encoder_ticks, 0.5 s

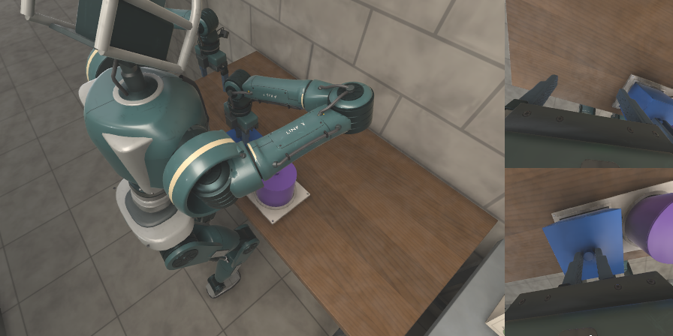R joints 103 16 -102 128 -85 76 110, 264 -15 137, -1 0 -100, 0 -100 0, 24. L joints 84 64 -75 132 -85 99 -105, 330 231 180, 0 0 -100, 11 -99 0, 110. Torso joints 376. Base. Camera -61 -502 811, 34 45 -83, 78 -62 -2
3222,2231,889,3504,1086,2910,3299,24,3006,2776,1194,3555,1078,3175,851,110,376,0,0,2048

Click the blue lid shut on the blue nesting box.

3201,2227,862,3503,1050,2897,3304,24,3005,2775,1193,3552,1077,3175,849,110,376,0,0,2048
